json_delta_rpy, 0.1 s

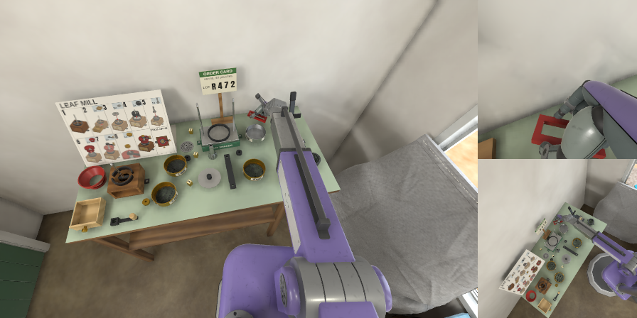R 843 151 55, 11 62 -77, 90 -40 -19, 19, tips 16 17 122, 15 69 123, 7 32 72, -8 28 66, -17 31 57. Base. Camera 27 176 842, 55 4 -83, 7 -100 0

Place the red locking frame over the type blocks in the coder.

{"arm": {"position": {"x": -6.0, "y": -3.0, "z": 4.8}, "rotation": {"roll": 3.8, "pitch": 3.5, "yaw": -4.5}, "grip": 0.04, "middle": {"middle_x": 0.0, "middle_y": 0.0, "middle_z": -1.1}}}
